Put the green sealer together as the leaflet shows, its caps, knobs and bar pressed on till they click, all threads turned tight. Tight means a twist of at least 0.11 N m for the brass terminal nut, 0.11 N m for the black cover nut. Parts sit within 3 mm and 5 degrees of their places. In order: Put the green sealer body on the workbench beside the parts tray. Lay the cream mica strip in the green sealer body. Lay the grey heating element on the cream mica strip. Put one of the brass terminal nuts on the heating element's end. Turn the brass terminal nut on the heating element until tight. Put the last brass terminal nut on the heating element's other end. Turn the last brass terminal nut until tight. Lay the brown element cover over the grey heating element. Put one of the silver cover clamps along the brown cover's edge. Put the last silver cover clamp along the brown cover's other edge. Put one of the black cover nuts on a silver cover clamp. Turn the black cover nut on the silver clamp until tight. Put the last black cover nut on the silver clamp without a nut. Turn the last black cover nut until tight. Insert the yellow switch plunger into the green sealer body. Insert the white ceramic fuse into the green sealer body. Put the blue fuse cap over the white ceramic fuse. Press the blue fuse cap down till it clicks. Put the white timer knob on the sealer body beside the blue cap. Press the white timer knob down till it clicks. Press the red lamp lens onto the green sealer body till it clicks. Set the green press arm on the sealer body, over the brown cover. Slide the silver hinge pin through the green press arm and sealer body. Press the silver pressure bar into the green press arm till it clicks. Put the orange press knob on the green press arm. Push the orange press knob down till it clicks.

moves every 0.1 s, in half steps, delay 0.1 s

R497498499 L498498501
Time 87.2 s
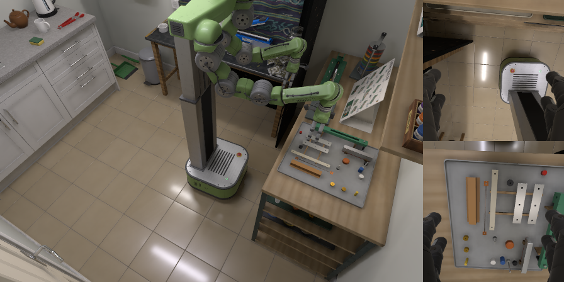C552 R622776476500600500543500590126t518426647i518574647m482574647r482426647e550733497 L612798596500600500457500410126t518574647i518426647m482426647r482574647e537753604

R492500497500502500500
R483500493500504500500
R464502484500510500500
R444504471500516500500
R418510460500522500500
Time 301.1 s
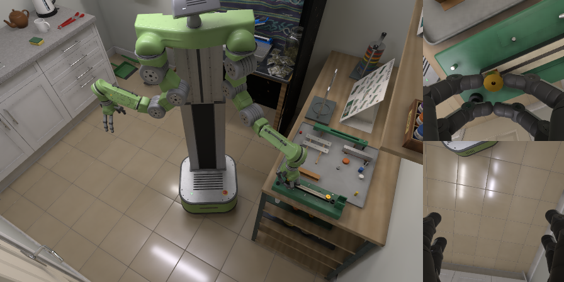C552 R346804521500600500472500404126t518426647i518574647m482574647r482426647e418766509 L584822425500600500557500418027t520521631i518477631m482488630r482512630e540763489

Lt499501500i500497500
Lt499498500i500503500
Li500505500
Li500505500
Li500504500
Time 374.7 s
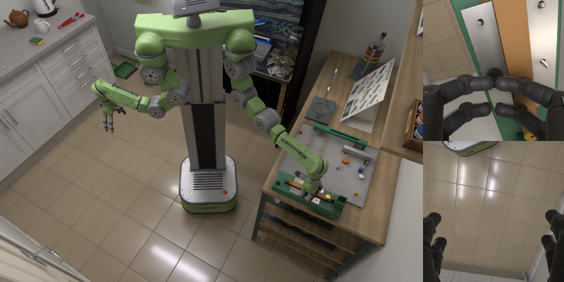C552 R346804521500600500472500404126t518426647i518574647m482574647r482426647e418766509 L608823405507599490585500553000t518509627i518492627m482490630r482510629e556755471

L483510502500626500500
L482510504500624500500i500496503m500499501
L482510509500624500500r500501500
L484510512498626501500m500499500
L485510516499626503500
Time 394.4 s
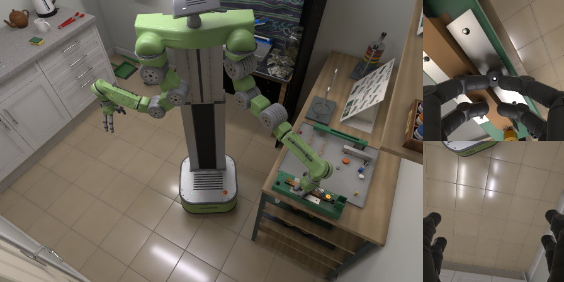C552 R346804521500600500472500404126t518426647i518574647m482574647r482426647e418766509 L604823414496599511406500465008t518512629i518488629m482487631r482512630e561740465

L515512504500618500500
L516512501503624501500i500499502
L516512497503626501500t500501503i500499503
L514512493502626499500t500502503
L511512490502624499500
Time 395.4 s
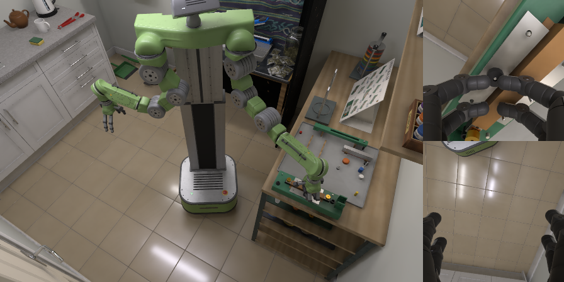C552 R346804521500600500472500404126t518426647i518574647m482574647r482426647e418766509 L610823408511599498514501599007t519511630i518488630m482487631r482512630e557752470

L492514488501626497500
L489514490500626500500
L486514494500624500500t499505504
L483514497499624498500
L481514502499626498500i500497503
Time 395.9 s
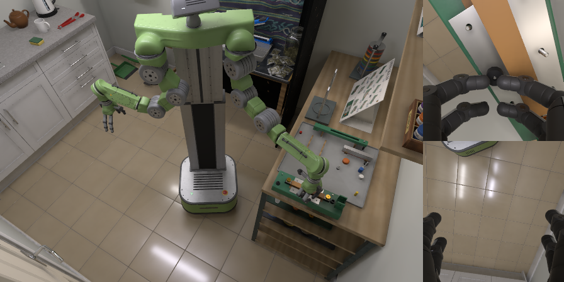C552 R346804521500600500472500404126t518426647i518574647m482574647r482426647e418766509 L607823404503599488598500522008t518511630i518487630m482487631r482512630e557755471

L481514507500626500500t500505504
L484516512500626500500t500505504i500498503
L485516516500626500500
L486514518498626501500t500505504
L489514519499616503500
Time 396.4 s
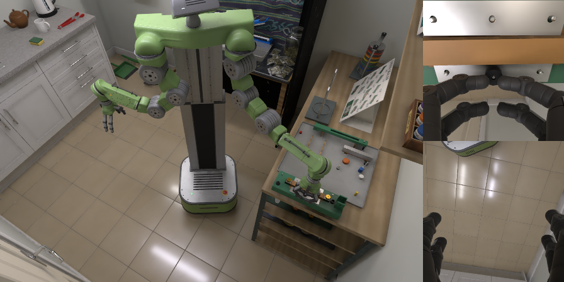C552 R346805521500600500472500404126t518426647i518574647m482574647r482426647e418766509 L602823406492599492563499423008t518512630i518488630m482487631r482512630e559756470

L495504513499576503500
L498496505501524502500
L502494495501458502500t501505504
L506498488499408503500
L511500490498384501500t501500500i500500499
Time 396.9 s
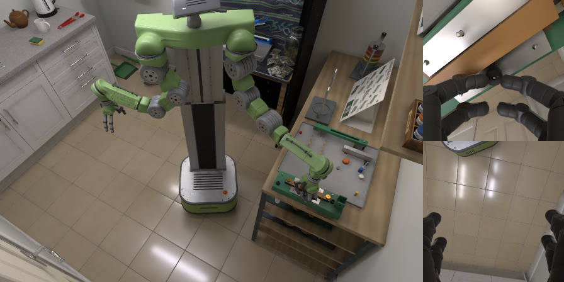C552 R346804520500600500472500404126t518426647i518574647m482574647r482426647e418766509 L602822406491599493563500422015t519517635i518486633m482487631r482512630e559755470

L514498493500378500500t500496497i500500499
L515498495500378500500t499496496i500500499
L516498497500378500500t499497497i500501499
L517500503500378500500
L518498505500376500500i500501499
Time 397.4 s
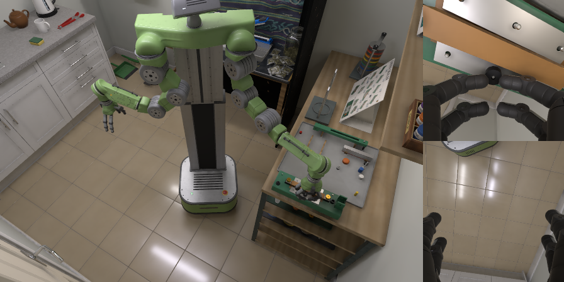C552 R346804521500600500472500404126t518426647i518574647m482574647r482426647e418766509 L606822405501599488600500509010t518513631i518487631m482487631r482512630e557754471

L516498510500376500500
L513498514500378500500
L510498517500378500500
L507500519500378500500
L502500519500376500500
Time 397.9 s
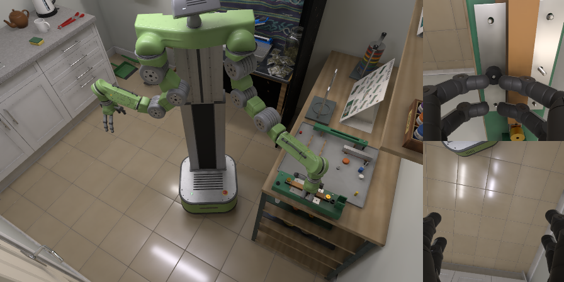C552 R346804521500600500472500404126t518426647i518574647m482574647r482426647e418766509 L610822408511599496537500593009t518513631i518487631m482487631r482512630e556751470

L499498521500378500500
L496498520500378500500
L493498517500376500500
L487498515500376500500
L486498513500386500500
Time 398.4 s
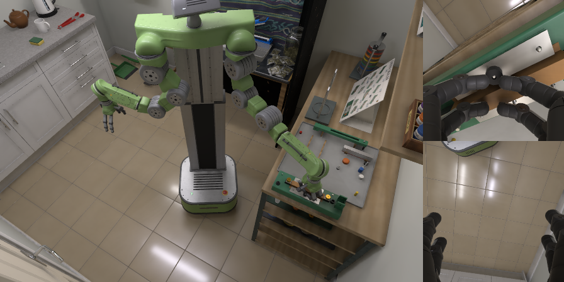C552 R346804521500600500472500404126t518426647i518574647m482574647r482426647e418766509 L609822412509599508434500575009t518513631i518487631m482487631r482512630e558744467

L491498509500426500500
L495498504500470500500
hold
L499498503
L501500502
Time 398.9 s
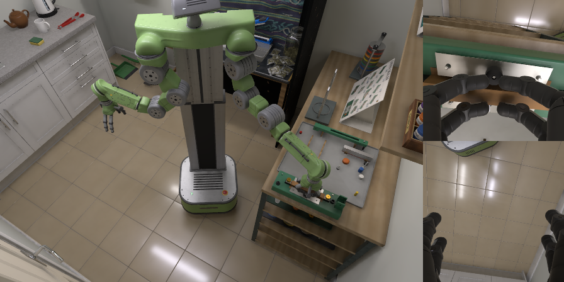C552 R346804521500600500472500404126t518426647i518574647m482574647r482426647e418766509 L608822414505599511408500540009t518513631i518487631m482487631r482512630e559742466

L501508502
L500516500500508500500
L505516497500548500500
L508514494500594500500
L509512491502618499500i500499502
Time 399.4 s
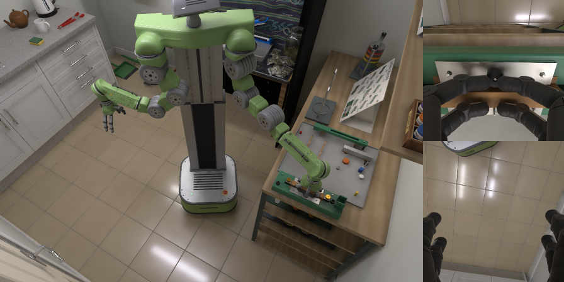C552 R346804521500600500472500404126t518426647i518574647m482574647r482426647e418766509 L609823412508599508426501567006t518511629i518489629m482487631r482512630e559745467

L508512489502624499500t500502503
L505512487502626499500i500498503
L501512488502626499500t501503504
L497512488502624499500t501504504i500497504
L493512490501624497500t500504504
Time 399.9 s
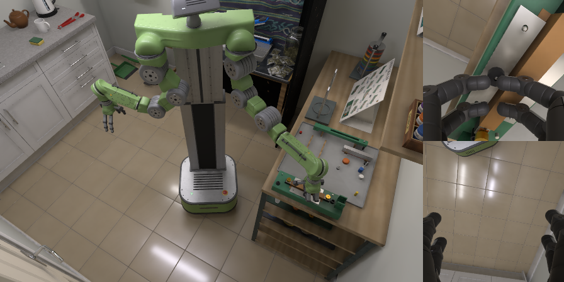C552 R346804521500600500472500404126t518426647i518574647m482574647r482426647e418766509 L610823407511599497526500597006t519510629i518489629m482487631r482512630e557750470

L489512490499624498500t500505504i500497504
L487514491500626500500t500505504i500497504
L484514494502626499500t500505504
L482516500502624499500i500497503
L481516507500624500500i500497503
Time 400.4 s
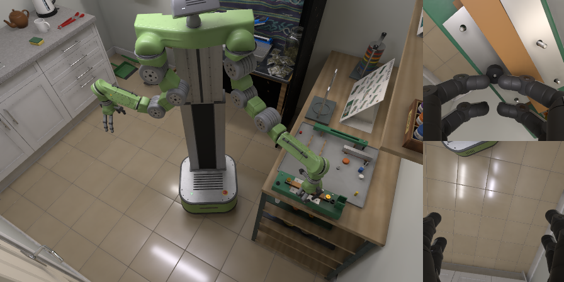C552 R346804521500600500472500404126t518426647i518574647m482574647r482426647e418766509 L607823404503599489598500521008t519512630i518488630m482487631r482512630e557753471

L482516509498624501500
L483516510498626501500
L485516514500626500500t499505504i500496503
L486516518500626500500
L489514519501616502500
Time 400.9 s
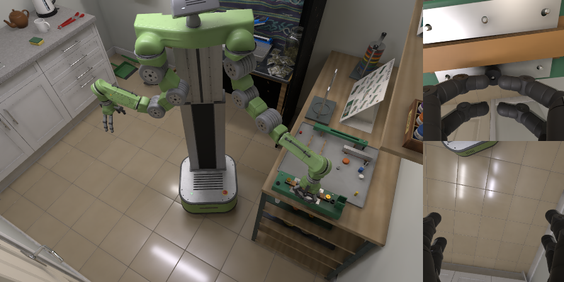C552 R346804521500600500472500404126t518426647i518574647m482574647r482426647e418766509 L602823407491599494555500416009t518512630i518487630m482487631r482512630e559754470

L493500512499576503500
L495486504499524503500t500508504i500493503m500497500r500503500
L501486497499466503500t500512503i500490502m500494500r500507500
L505490493499424503500t500507499i500495499m500494500
L507496492500404500500t500500497i500499498
